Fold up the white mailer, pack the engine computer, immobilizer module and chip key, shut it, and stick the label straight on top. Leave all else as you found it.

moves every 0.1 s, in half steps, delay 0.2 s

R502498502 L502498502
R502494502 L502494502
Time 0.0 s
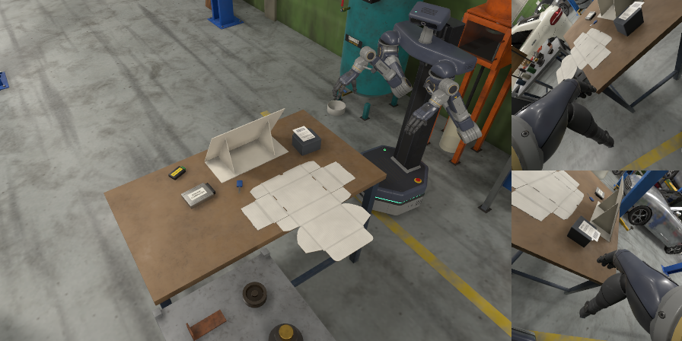C544 R615794699500600500408500460096t515488623i521606624m504606625r487607622l472604602e695794712 L691799628500600500592500540096t515512623i521394624m504394625r487393622l472396602e760809627

R502484502e500486500 L502484502e500486500
R500470504e500470500 L500470504e500472502
R500458504e500458500 L500456504e500458500
R502448504e498452500 L502446504e497452496
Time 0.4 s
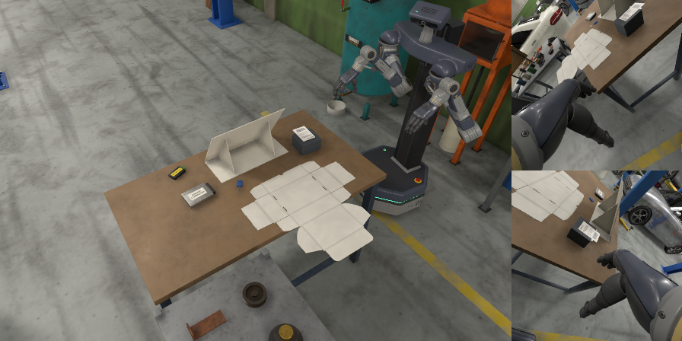C544 R615791699500600500409500460096t515488623i521606624m504606625r487607622l472604602e694790712 L691796627500600500592500540096t515512623i521394624m504394625r487393622l472396602e760806627

R502446502e496450498 L502444502e493452495
R502452502e498456500 L502454502e498456500
R502456502e500458500 L500456502e498460500
R502458504e500458500 L502458502e502460500
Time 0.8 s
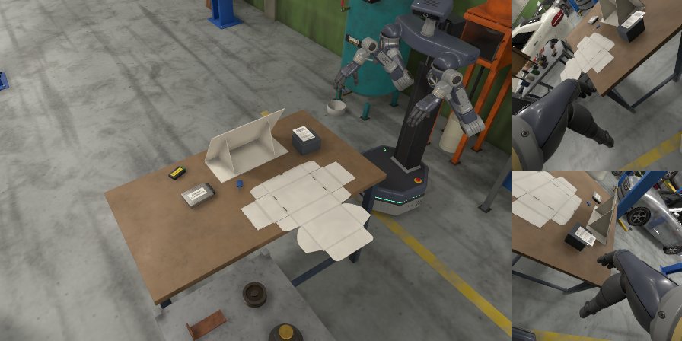C544 R615780699500600500408500460096t515488623i521606624m504606625r487607622l472604602e694780712 L691785628500600500592500540096t515512623i521394624m504394625r487393622l472396602e759795626

R502458504e500458500 L502456504e500460500
R502460502e500460500 L502458504e502460500
R500460502e500460500 L500458504e502460502
R500460502e500460500 L502460502e506460503
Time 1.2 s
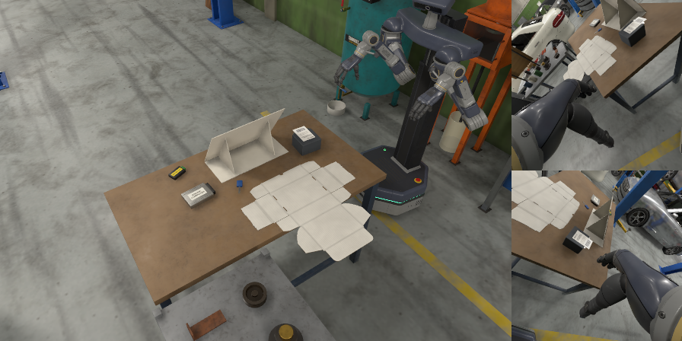C544 R615771699500600500408500460096t515488623i521606624m504606625r487607622l472604602e694771712 L691775628500600500592500540096t515512623i521394624m504394625r487393622l472396602e759786626

R502466504e502464502 L502466502e503466506
R502478504e504476502 L502478502e501480506
hold
hold
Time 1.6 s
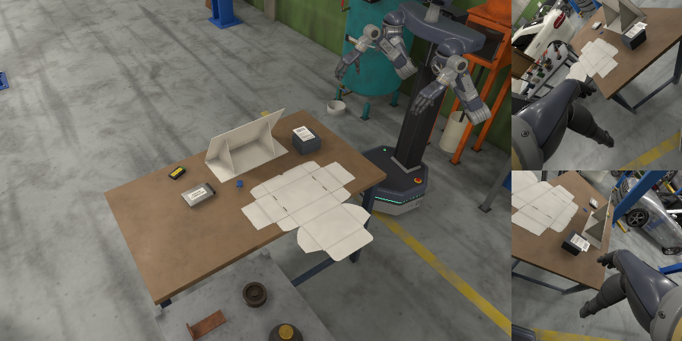C544 R615764699500600500408500460096t515488623i521606624m504606625r487607622l472604602e695763712 L691769628500600500592500540096t515512623i521394624m504394625r487393622l472396602e760779627

hold
hold
hold
B500501500
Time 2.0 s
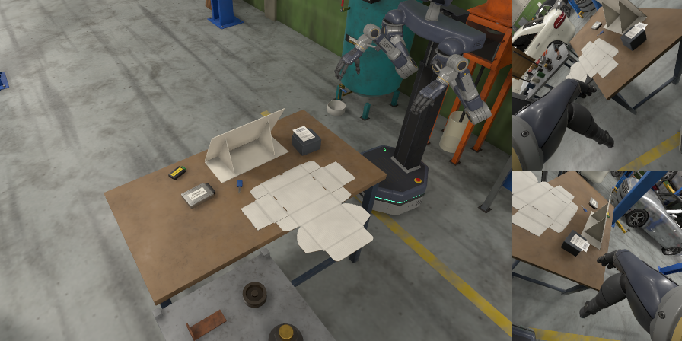C544 R615764699500600500408500460096t515488623i521606624m504606625r487607622l472604602e695763712 L691769627500600500592500540096t515512623i521394624m504394625r487393622l472396602e760779627

B501504498
B502509495
B503515491
B505521488
B506527486
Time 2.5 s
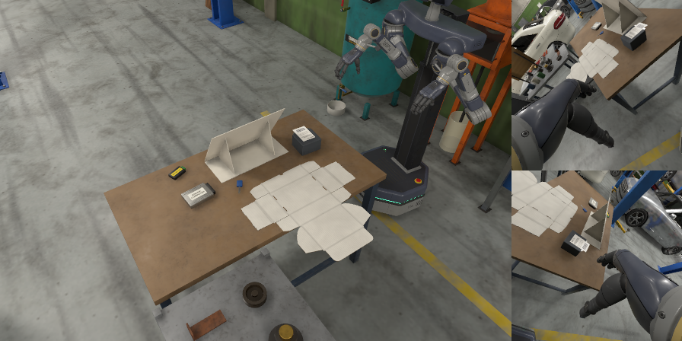C544 R615764698500600500408500461096t515488623i521606624m504606625r487607622l472604602e695763709 L690768626500600500592500539096t515512623i521394624m504394625r487393622l472396602e759779623

B507532483
B508536480
B509540478
B510545476
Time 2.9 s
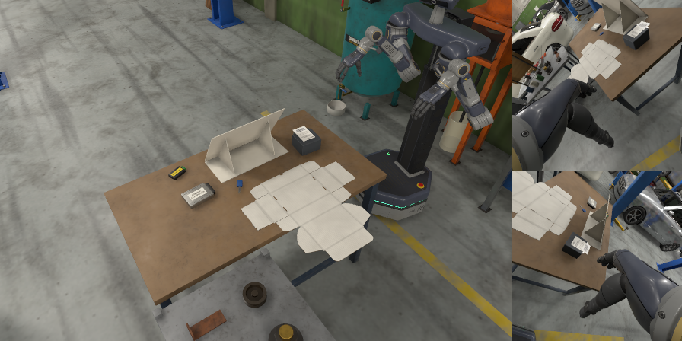C544 R616764690500600500406500465096t515488623i521606624m504606625r487607622l472604602e696763697 L687769615500600500594500535096t515512623i521394624m504394625r487393622l472396602e755779608

B511549474
B512552472
B513555470
B514558468
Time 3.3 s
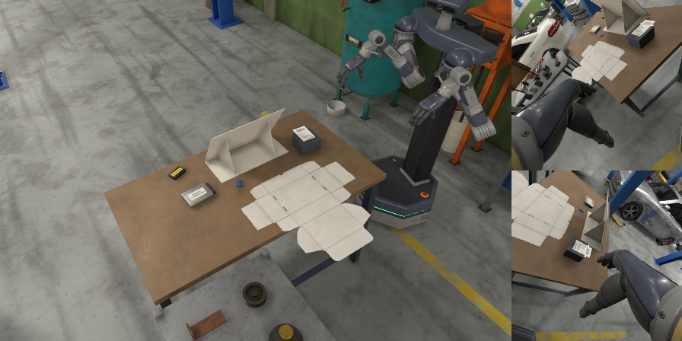C544 R616764679500600500404500472096t515488623i521606624m504606625r487607622l472604602e696763679 L681769598500600500596500528096t515512623i521394624m504394625r487393622l472396602e748779585

B514559467
B514561467
L502498504 B515562466
B515563466
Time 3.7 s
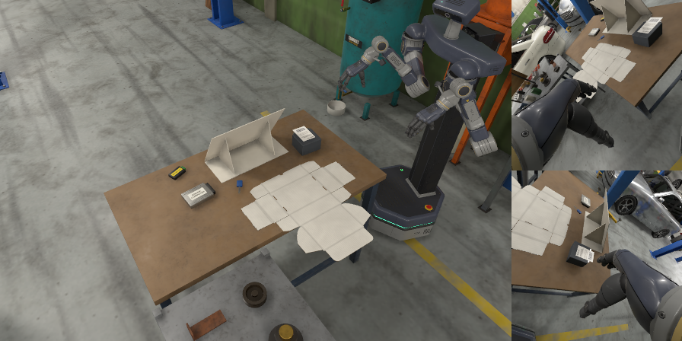C544 R614764664500600500402500482096t515488623i521606624m504606625r487607622l472604602e694763656 L671769578500600500598500518096t515512623i521394624m504394625r487393622l472396602e736779558

B515563466
B515563466
B515562466
B514560467
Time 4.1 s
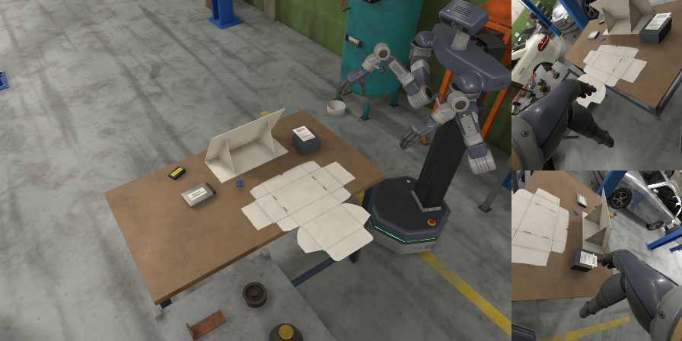C544 R611764649500600500400500492096t515488623i521606624m504606625r487607622l472604602e689763632 L658769557500600500600500508096t515512623i521394624m504394625r487393622l472396602e721779530

B514558468
B513555469
B512553471
B511550473
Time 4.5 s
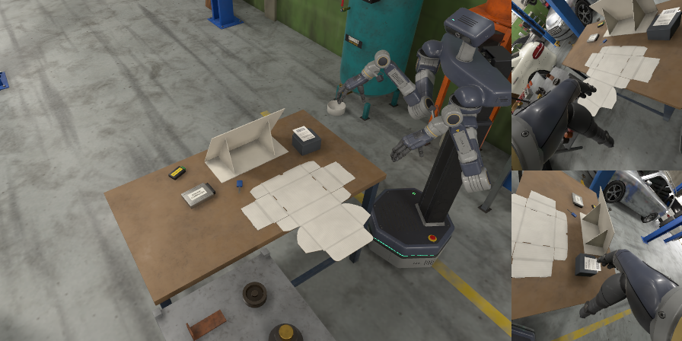C544 R606764635500600500400500502096t515488623i521606624m504606625r487607622l472604602e683763611 L644769538500600500600500498096t515512623i521394624m504394625r487393622l472396602e704779506

B511546475
B510541477
B508537480
B507533482
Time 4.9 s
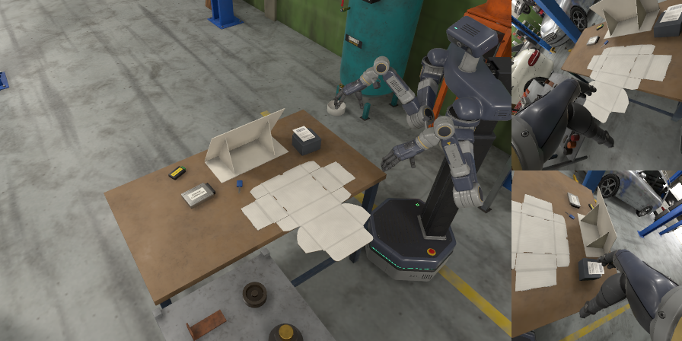C544 R601764624500600500401500510096t515488623i521606624m504606625r487607622l472604602e676763594 L632769524500600500599500490096t515512623i521394624m504394625r487393622l472396602e690779488

B506528485
B505522488
B504517491
B502512494
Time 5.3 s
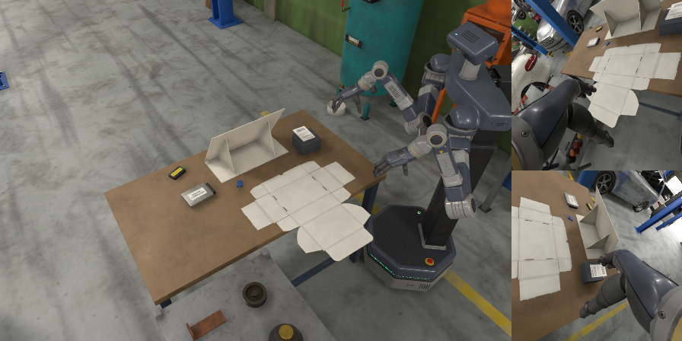C544 R598764617500600500401500515096t515488623i521606624m504606625r487607622l472604602e671763585 L623769516500600500599500485096t515512623i521394624m504394625r487393622l472396602e680778478

B501506497
hold
hold
hold
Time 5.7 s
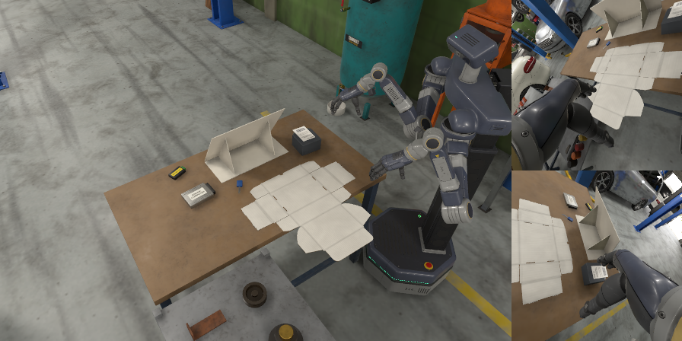C544 R597764615500600500401500517096t515488623i521606624m504606625r487607622l472604602e670763582 L620769514500600500599500483096t515512623i521394624m504394625r487393622l472396602e677778475

hold
hold
hold
hold
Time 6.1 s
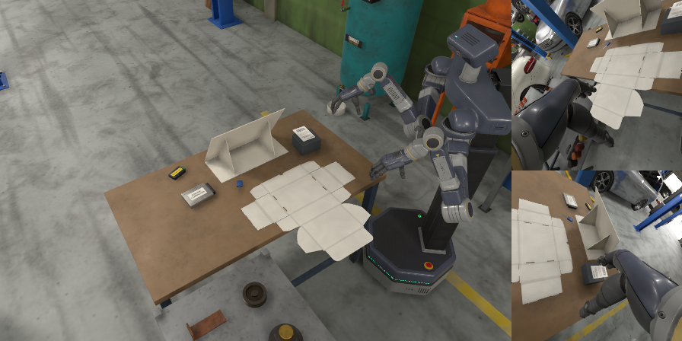C544 R597764615500600500401500517096t515488623i521606624m504606625r487607622l472604602e670763582 L620769514500600500599500483096t515512623i521394624m504394625r487393622l472396602e678779475

hold
hold
L502500500
L504504500500500498500
L504510498502498496500
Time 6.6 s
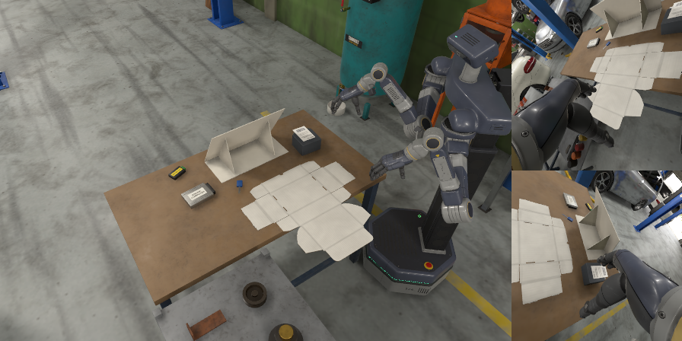C544 R597764615500600500401500517096t515488623i521606624m504606625r487607622l472604602e670763582 L620769514500600500599500483096t515512623i521394624m504394625r487393622l472396602e678779475

L506514499502496496500e514506502
L508520497503496494500e520508502
L508524497503496492500e522510503
L509530495505496491500e526512505
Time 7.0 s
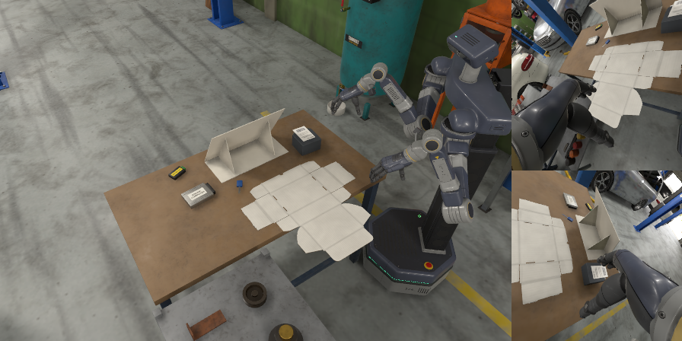C544 R597764615500600500401500517096t515488623i521606624m504606625r487607622l472604602e670763582 L621771513503600502599497485096t515512623i521394624m504394625r487393622l472396602e680780476

L513536495507494489500e530516506
L515540496508494487500e531518508
L516544498508494487500e535518510
L518548500510494487500e539520513
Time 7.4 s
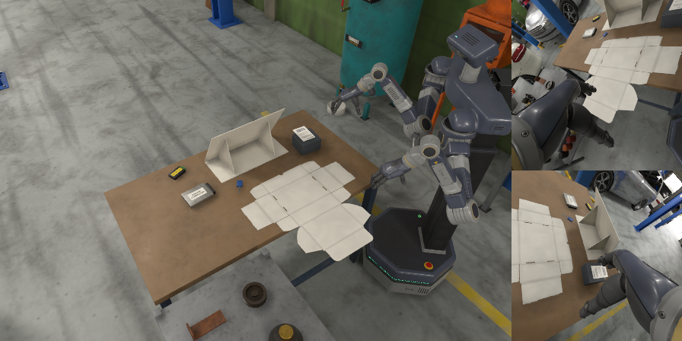C544 R597764615500600500401500517096t515488623i521606624m504606625r487607622l472604602e670763582 L623779512511599506599490488096t515512623i521394624m504394625r487393622l472396602e686783477

L522554501510492485500e540522515
L524556503512492485500e542522517
L527558509514492484500e546524522
L528562516516492484500e545524526
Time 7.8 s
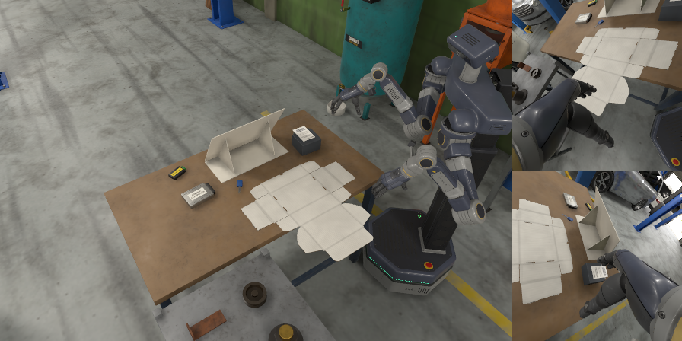C544 R597764615500600500401500517096t515488623i521606624m504606625r487607622l472604602e670763582 L627790512522596515597479492096t515512623i521394624m504394625r487393622l472396602e696788480

L528562520518492484500e545526530
L531562526518492484500e544528534
L530562532520492486500e544528540
L529562540522494487500e543528544
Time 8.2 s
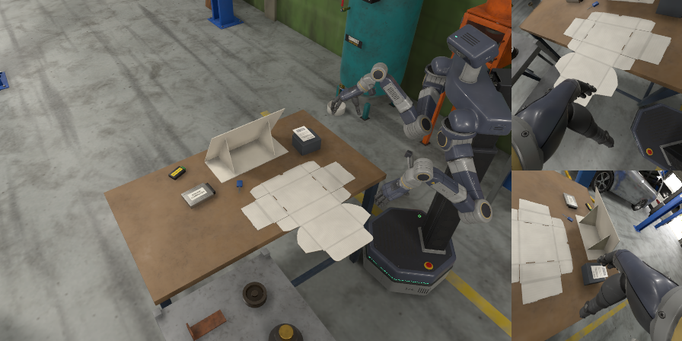C544 R597764615500600500401500517096t515488623i521606624m504606625r487607622l472604602e670763582 L633804516532590529594468495096t515512623i521394624m504394625r487393622l472396602e705794487

L528558548524494489500e539526545
L527554558524494489500e536528549
L522548565525494491500e532528552
L518542571527494493500
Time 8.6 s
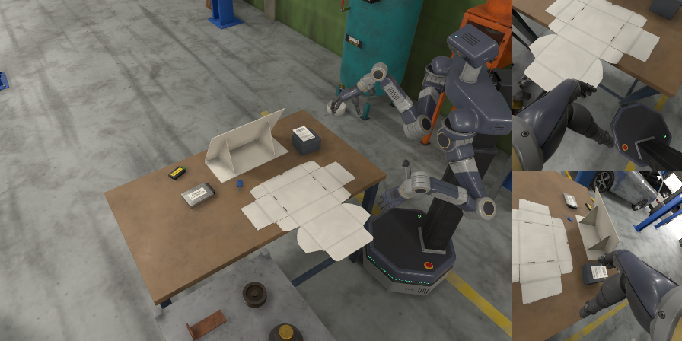C544 R597764615500600500401500517096t515488623i521606624m504606625r487607622l472604602e670763582 L640817526539580545591459493096t515512623i521394624m504394625r487393622l472396602e714800497

L513534578527496495500
L506526583527496497500
L498518586528496501500e508528563
L489508589528496503500e502530569
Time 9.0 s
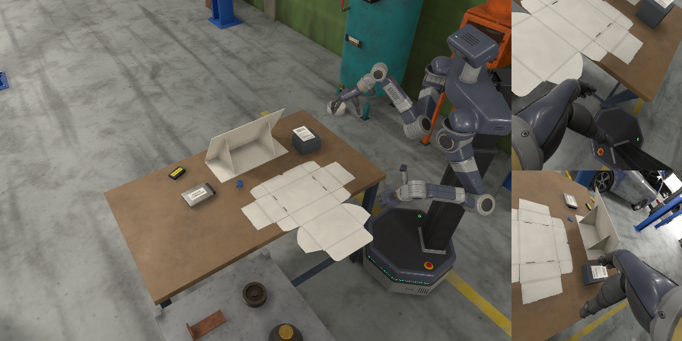C544 R597764615500600500401500517096t515488623i521606624m504606625r487607622l472604602e670763582 L643826542541567562589456487096t515512623i521394624m504394625r487393622l472396602e720806509

L483498593527498507500e494526564
L477488592525500509500e489524559
L471480587525500511500e481524558
L466470584522500515500e475522555
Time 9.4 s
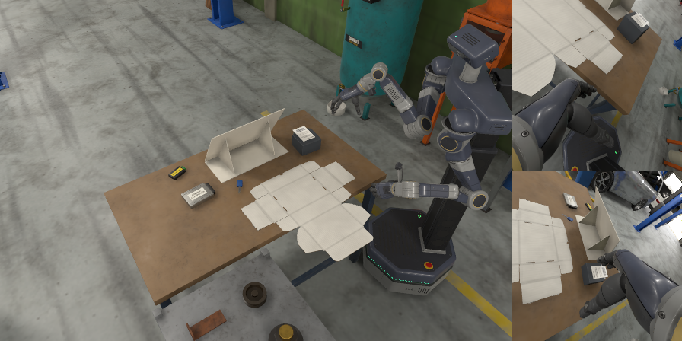C544 R597764615500600500401500517096t515488623i521606624m504606625r487607622l472604602e670763582 L640827563538553575591463480096t515512623i521394624m504394625r487393622l472396602e719812523

L464464578518500516500e470520551
L463458572514502520500e466518546
L462456566509504521500e461516540
L465454558505504523500e458514533
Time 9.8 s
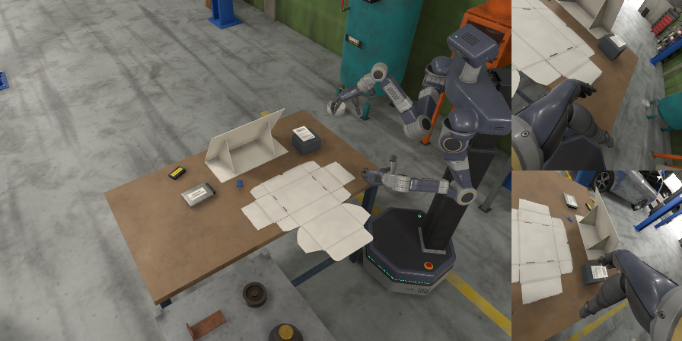C544 R597764615500600500401500517096t515488623i521606624m504606625r487607622l472604602e670763582 L632820581534545583594476475096t515512623i521394624m504394625r487393622l472396602e712816535

L466454548503504525500e456514527
L467456540499506526500e453512518
L468456534493506525500e450508512
L471460527491504527500e451506506
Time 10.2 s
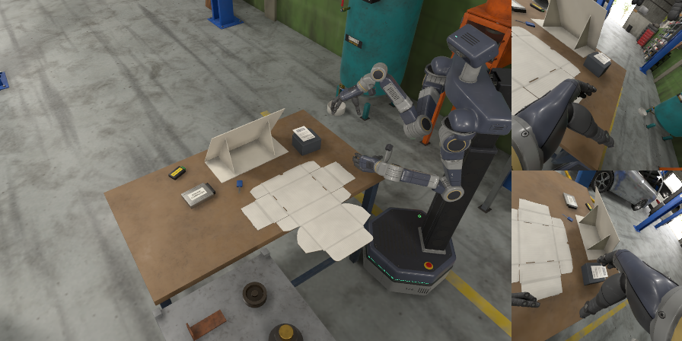C544 R597764615500600500401500517096t515488623i521606624m504606625r487607622l472604602e670763582 L623810593529547583595494470096t515512623i521394624m504394625r487393622l472396602e702819541

L473464521489504527500e454506500
L474466517487504527500e452504494
L476470511485504526500e453500486
L477478503481502526500e456498481
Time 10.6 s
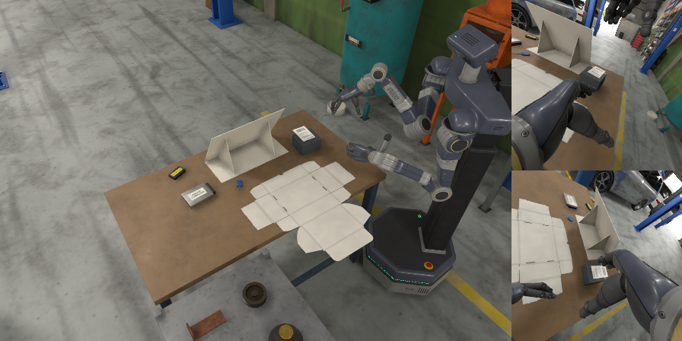C544 R597764615500600500401500517096t515488623i521606624m504606625r487607622l472604602e670763582 L616802598522559578594510466096t515512623i521394624m504394625r487393622l472396602e692820541

L480484502479502524500e459498477
L482488500479504524500e461496473
L485492494479504522500e466494468
L487498490477502519500e470492464
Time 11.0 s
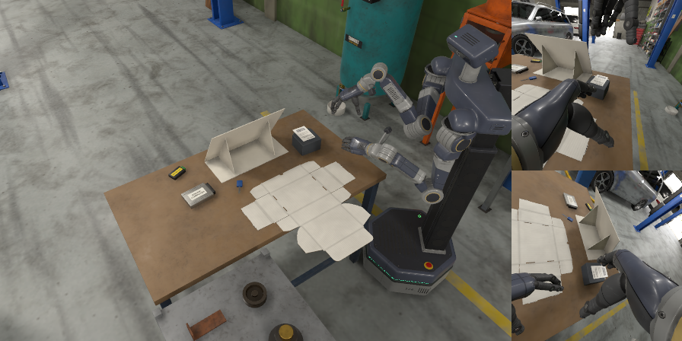C544 R597764615500600500401500517096t515488623i521606624m504606625r487607622l472604602e670763582 L610799598511572568590523462096t515512623i521394624m504394625r487393622l472396602e682820536

L487504488475502519500e474492463
L490508487476502517500e478490463
L492510483476502515500e483490462
L494514481476502513500e485490460
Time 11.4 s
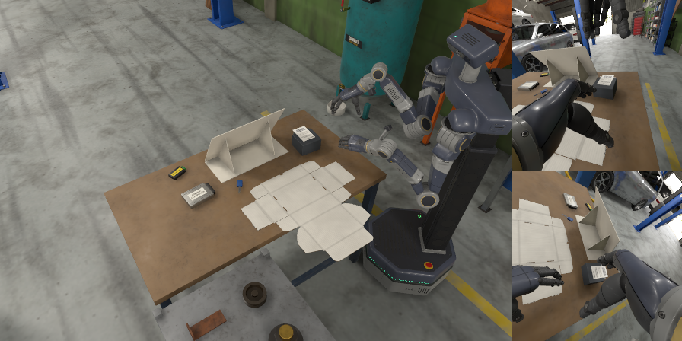C544 R597764615500600500401500517096t515488623i521606624m504606625r487607622l472604602e670763582 L606799595500584554585528455096t515512623i521394624m504394625r487393622l472396602e677818528

L496518479478500511500e487488460
L498520480479500509500e491488461
L499520478479502508500e492486465
L501520478479502506500e496486467
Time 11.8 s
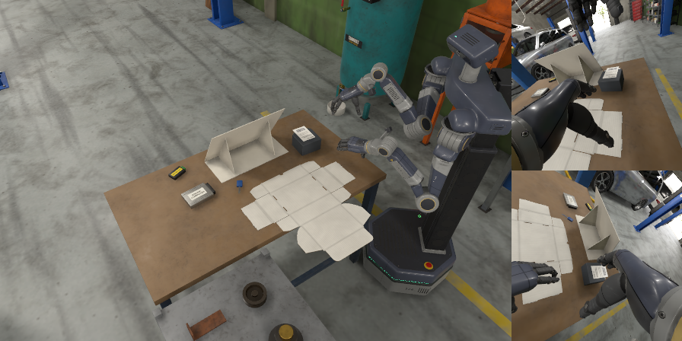C544 R597764615500600500401500517096t515488623i521606624m504606625r487607622l472604602e670763582 L604803590492592539582528450096t515512623i521394624m504394625r487393622l472396602e675816520

L503520478481502506500e498486468
L503520478483502504500e500488470
L504520480483500504500e499488472
L504518482486500502500e501490474
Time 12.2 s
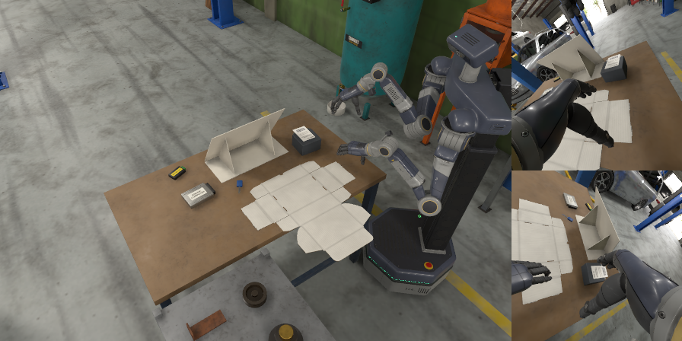C544 R597764615500600500401500517096t515488623i521606624m504606625r487607622l472604602e670763582 L604808584488596525580524445096t515512623i521394624m504394625r487393622l472396602e674813513

L504516482488500503500e501490478
L506514485490502501500e502492482
L505512489492502501500e502492484
L505510491492500501500e501494488
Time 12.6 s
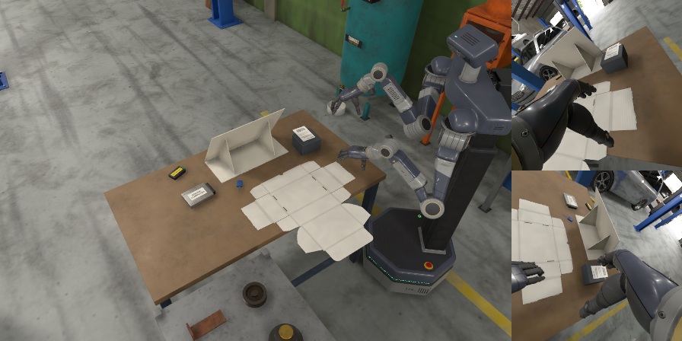C544 R597764615500600500401500517096t515488623i521606624m504606625r487607622l472604602e670763582 L604812579486598516579520442096t515512623i521394624m504394625r487393622l472396602e675811508

L503508492494500501500e499496492
L504504497e499496494
L502500498498500500500e498496496
hold
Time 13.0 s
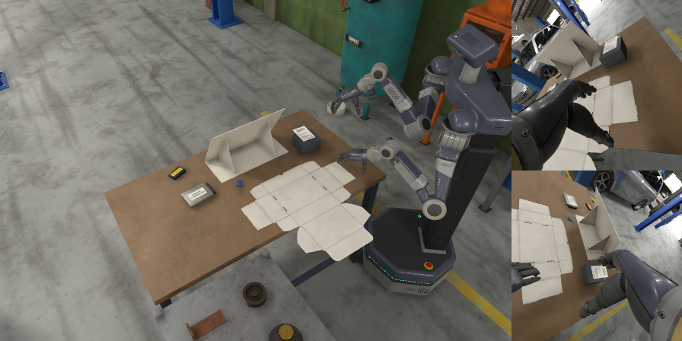C544 R597764615500600500401500517096t515488623i521606624m504606625r487607622l472604602e670763582 L605815577486598511579518441096t515512623i521394624m504394625r487393622l472396602e676810506

L502500502
hold
hold
hold
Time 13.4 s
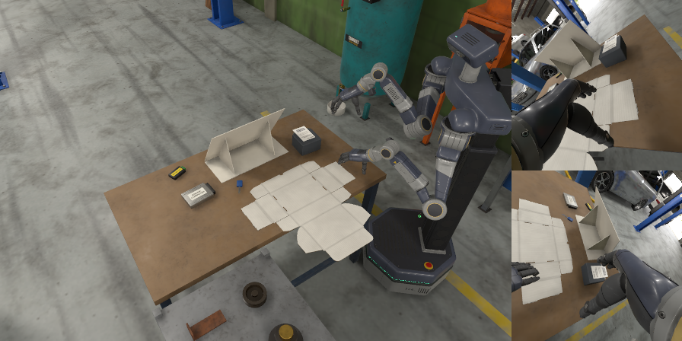C544 R597764615500600500401500517096t515488623i521606624m504606625r487607622l472604602e670763582 L605815577486599510579517441096t515512623i521394624m504394625r487393622l472396602e676810506

L504498502
L506498503
hold
hold
L502498502
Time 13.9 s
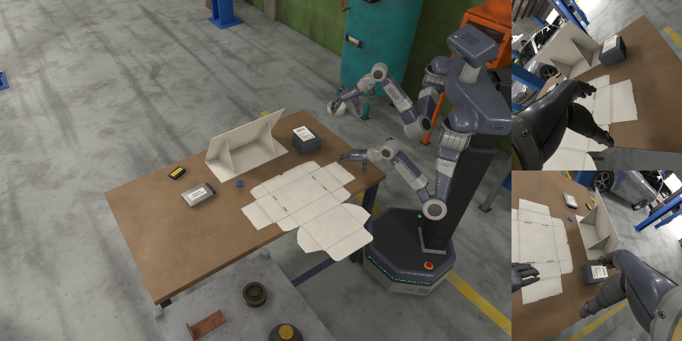C544 R597764615500600500401500517096t515488623i521606624m504606625r487607622l472604602e670763582 L605815577486598510579517441096t515512623i521394624m504394625r487393622l472396602e676810506

hold
hold
R500498500500498500500
R494496497502494502500
R487492494503490504500e487508510
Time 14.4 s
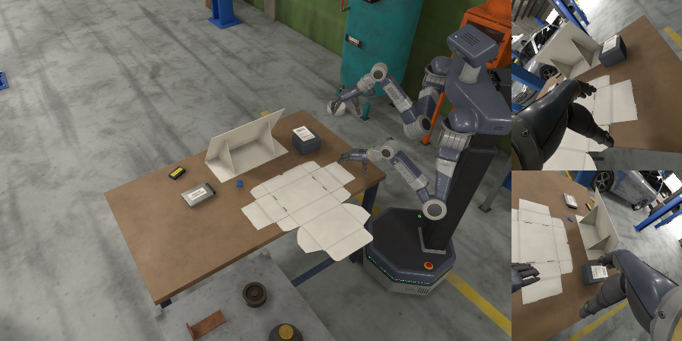C544 R597764615500600500401500517096t515488623i521606624m504606625r487607622l472604602e670763582 L605815577486599510579517441096t515512623i521394624m504394625r487393622l472396602e676810506

R479490491505482507500e478514517
R471490488507476507500e473514521
R466488484509470509500e469516526
R460490481511464509500e464518534
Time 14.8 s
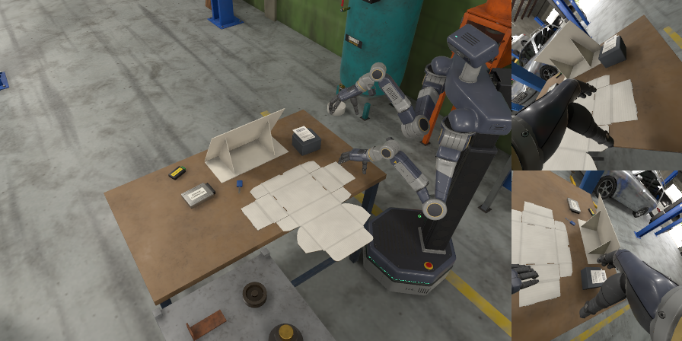C544 R592762613497600504400497506096t515488623i521606624m504606625r487607622l472604602e666765585 L605815577486598510579517441096t515512623i521394624m504394625r487393622l472396602e675810506

R458494479513458510500e461522540
R459500477515454508500e458522545
R459510477515450506500e457526553
R460522477518446504500e458528559
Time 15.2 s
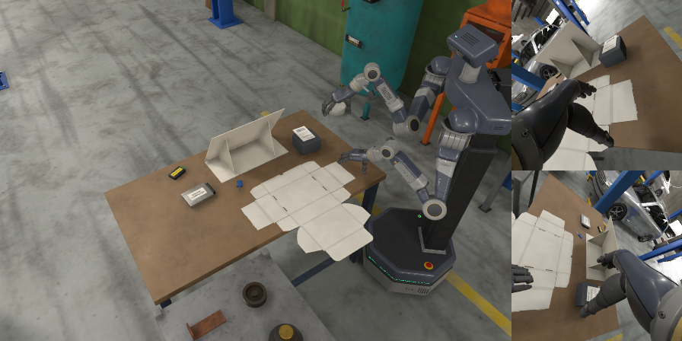C544 R583760609488599511403491477096t515488623i521606624m504606625r487607622l472604602e658770593 L605815577486598510579517441096t515512623i521394624m504394625r487393622l472396602e676810506

R464536480518444500500e462530564
R472546484514442498500e463530568
R477558491513442495500e467530573
R484570496509442491500e473530575
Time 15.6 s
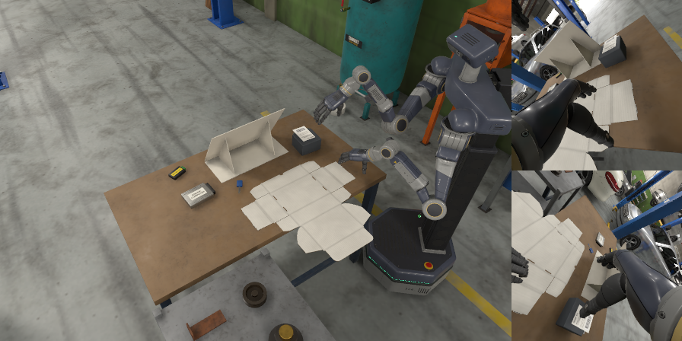C544 R573766604482596519420497440096t515488623i521606624m504606625r487607622l472604602e649776607 L605815577486598510579517441096t515512623i521394624m504394625r487393622l472396602e676810506

R494576503505444489500e479528576
R501580510502446486500e485528577
R510584515496450485500e489526575
R516582520490454485500e495526574
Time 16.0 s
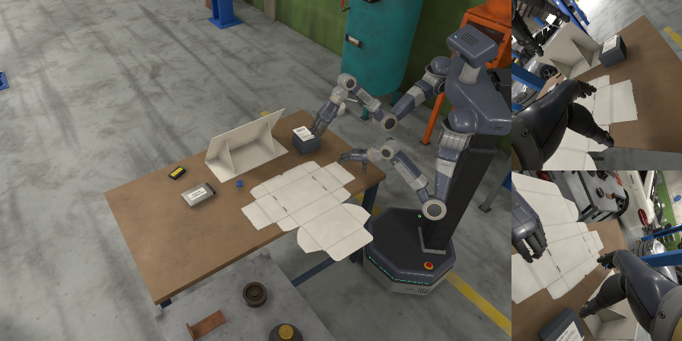C544 R570782603481597517453507412096t515488623i521606624m504606625r487607622l472604602e645782623 L605815577486598510579517441096t515512623i521394624m504394625r487393622l472396602e676810506

R521578525486460484500e500524568
R525570527484466484500e502520563
R527562527482470486500e505518557
R525554527481476488500e506514551
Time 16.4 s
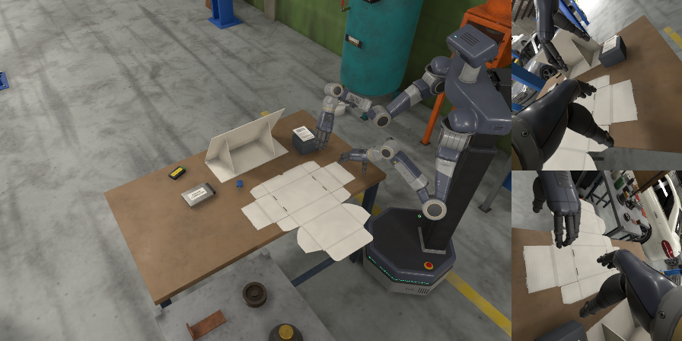C544 R574799607488599505485504401096t515488623i521606624m504606625r487607622l472604602e645787638 L605815577486598510579517441096t515512623i521394624m504394625r487393622l472396602e676810506

R523546523481482490500e509512545
R522534521483486492500e508510537
R520526519485490494500e507508529
R514520514489492495500e504504521
